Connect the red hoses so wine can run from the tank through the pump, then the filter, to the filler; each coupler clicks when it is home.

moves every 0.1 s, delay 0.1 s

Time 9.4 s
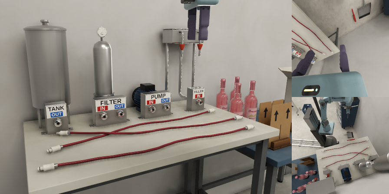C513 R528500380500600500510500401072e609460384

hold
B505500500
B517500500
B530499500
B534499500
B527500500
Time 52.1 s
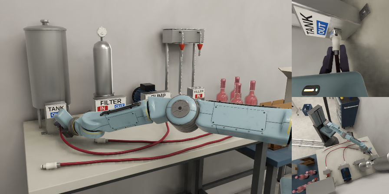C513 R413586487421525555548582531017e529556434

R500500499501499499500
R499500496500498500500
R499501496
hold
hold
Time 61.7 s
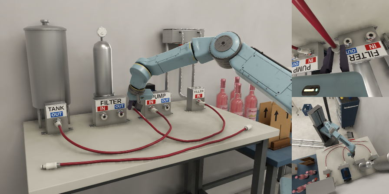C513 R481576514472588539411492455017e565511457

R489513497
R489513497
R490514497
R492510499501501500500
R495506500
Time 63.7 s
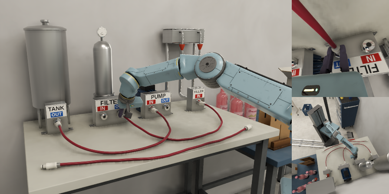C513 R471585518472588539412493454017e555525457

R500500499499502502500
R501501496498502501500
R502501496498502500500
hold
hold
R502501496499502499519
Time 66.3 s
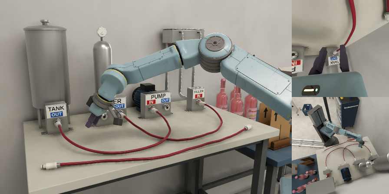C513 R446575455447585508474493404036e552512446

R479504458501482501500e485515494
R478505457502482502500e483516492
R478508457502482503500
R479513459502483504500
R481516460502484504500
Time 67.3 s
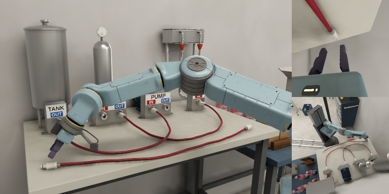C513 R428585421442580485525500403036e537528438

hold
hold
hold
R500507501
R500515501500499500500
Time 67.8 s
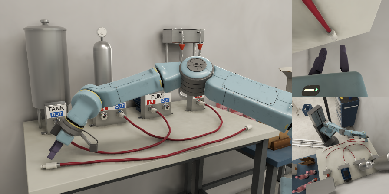C513 R428586421442580485524500403036e537528438

R500519500
R500517501
R500514502
R500511503
R499505502
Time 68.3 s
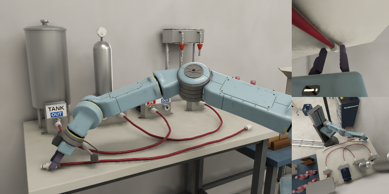C513 R428595421442580485525500403036e536533439

hold
hold
R500500499500500500464
hold
hold
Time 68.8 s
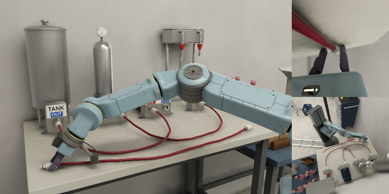C513 R428595421442580485525500403028e536533439

hold
hold
hold
hold
hold
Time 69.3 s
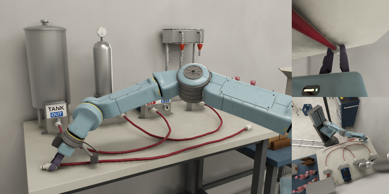C513 R428595421442580485525500403017e536533439

R499493505500502500500e502499502
R498487510500505501500
R497487520499509501500
R495490529498514501500
R493491535498517501500
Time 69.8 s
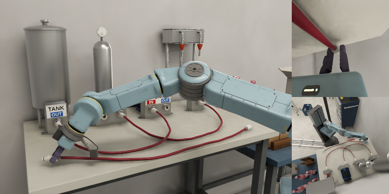C513 R427590430439579492512498401017e537531440

R493491536498517501500
R493491537498518501500
R493491538498518501500
R494490537498518501500
R496491537498518501500
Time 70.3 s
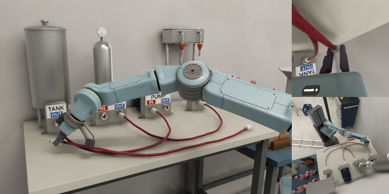C513 R423585450438578509478494403017e535532437

R503491536498518501500
R511492535498518500500e505496505
R524492535498517500500
R535493534498517501500
R542492532498516501500
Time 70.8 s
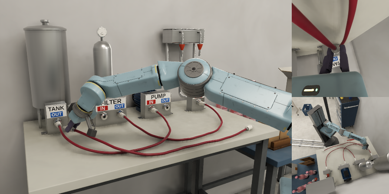C513 R432580470442577526447489416017e541525441

R545494530498516500500
R545495531498516500500
R543494531498516501500
R540494534498516501500e522481509
R534495536497516500500
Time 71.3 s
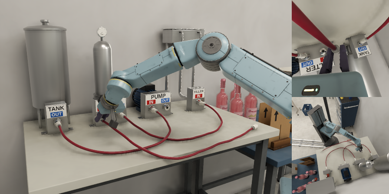C513 R456577487451578540425485436017e555508446

R524498538497515500500
R515499536498513501500
R509500530499510501500
R504499520500507500500
R501499510
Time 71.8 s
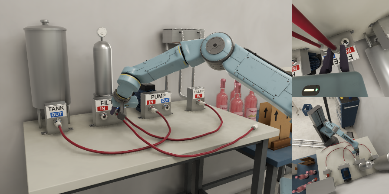C513 R465576504460579547413483455017e557511450

R500500504
R500500502500501500500
hold
hold
hold
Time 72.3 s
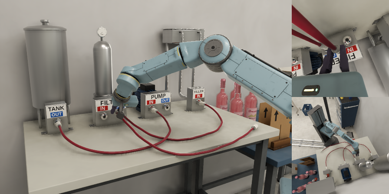C513 R465576505461579548412483456017e556512450

R496503498
R491508497
R488512497
R488512496
R488511496
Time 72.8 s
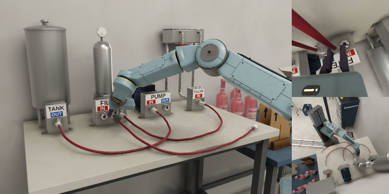C513 R460581504461579548412483456017e552516449

R490511497
R492508498
R494505499
R496502502
R497501504
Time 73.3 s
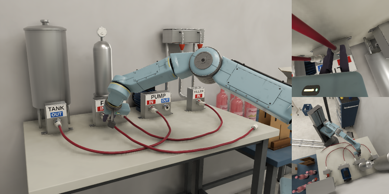C513 R456585504461579548412483456017e548522449

R497500506
R496500507
R496499509501500501500
R495498512502499501500
R495498514503499500500
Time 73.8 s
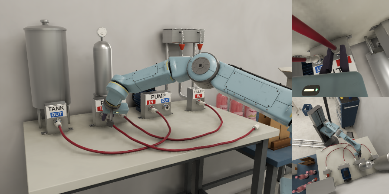C513 R454585507461578548412483456017e546527450

R495496516504498501500
R496495517505498501500
R495495519505498502500
hold
hold
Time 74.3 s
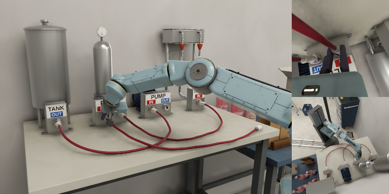C513 R453585509461578548412484454017e545530450

R498497509502500502500
R499499503500501502500
R500500499499502501500
R501501497499502500500
R501501497
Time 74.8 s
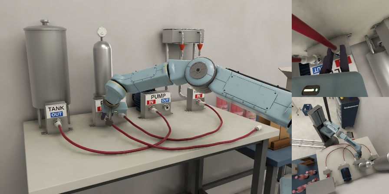C513 R453584509461578548412483456017e545529450

R501501497499501500500
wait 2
R501501497499501500519
hold
R501501497
hold
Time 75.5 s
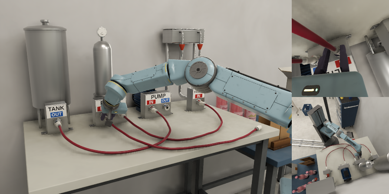C513 R453585508461579548412482457037e546528449

hold
hold
R501495498
R503487495
R509477491e512475501
R518471486499501500500
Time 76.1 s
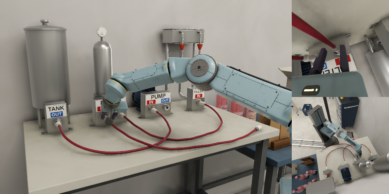C513 R454581507461579548411482457036e548522449

R531475487498504499500
R544487494498509498500
R553497501497512498500
R555501503497512498500
R557502503497512498500
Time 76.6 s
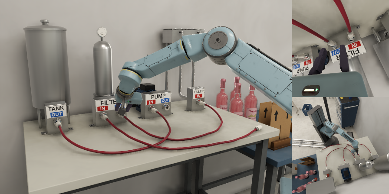C513 R476573503469581550406483470036e563500447

R555502503497512498500e528474498
R556502504497513498500
R556502504497513498500
R555502502496512498500
R554502502496512498500
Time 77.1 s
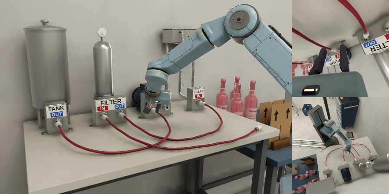C513 R507574504483584551401484494036e577487444

R555502503497512498500
R555502503497512498500e525486496
R556502503497513498500e525487497
R555502503497513498500
R555501502497512498500
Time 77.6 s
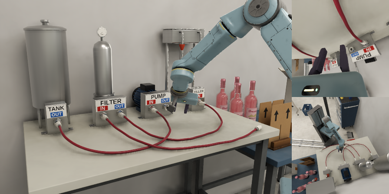C513 R537575505498588548402488518036e590479441

R555501502497512498500
R554501502497512499500
R554502502497512499500
R555502502497512498500e522494499
R554501502497512498500
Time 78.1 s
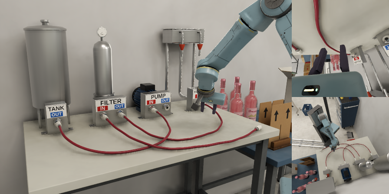C513 R567575506510590542409491541036e601474439

R554501502497512498500
R555502502497513498500
R554505502497512498500
R554509502498512498500
R550513502499512498500e514504508
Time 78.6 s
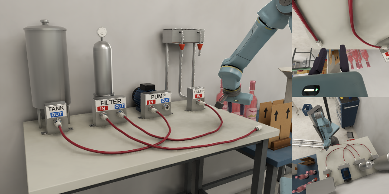C513 R598577507522592533421497561036e611472439

R545516501500511497500e512506510
R536514501500508497500e507506510
R524511501500506498500e503505508
R514507501e500503505
R506504500500501500500e500502502
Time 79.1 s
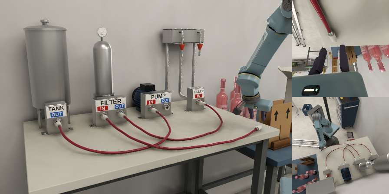C513 R617584508531591529431500573036e615475443

R501501500500501500500
hold
R500500500
hold
hold
R500508500
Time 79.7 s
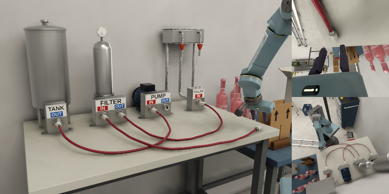C513 R618585508531591529432500573036e615475443

R500516500
R500519500
R500517499
R501514499
R502510498
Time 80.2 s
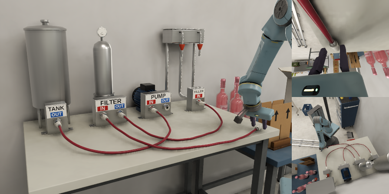C513 R619594508531591529432500573036e611479449

R501505498
hold
hold
R501500500500500500464
hold
hold
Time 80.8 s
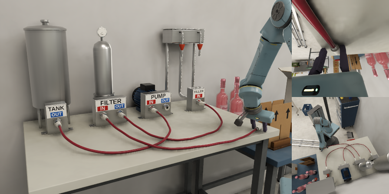C513 R619595507531591529432500573030e611480449

hold
hold
hold
hold
hold
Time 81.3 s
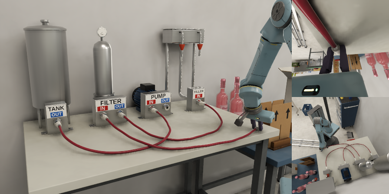C513 R619595507531591529432500573017e611480449

R497491502500498500500
R492481504500496500500
R483472507500491500500
R475470511500486500500
R468474513500483500500
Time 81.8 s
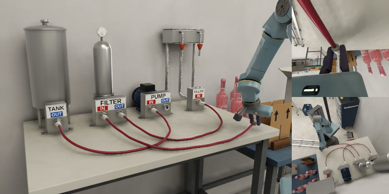C513 R614586510528591532425500566017e613475444

R463481514500481500500e502497497
R460489515500481500500e500502503
R460494514500482501500
R458496514500481501500
R459496514500482500500
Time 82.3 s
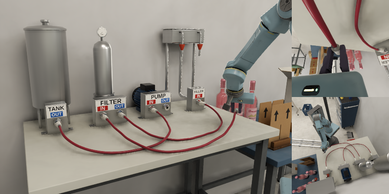C513 R593578517515591539407500536017e612477445

R459496514500482500500
R458496514500481500500
R459495514500482501500e498512514
R459496514500482501500e499513516
R459496514501481500500e497515517
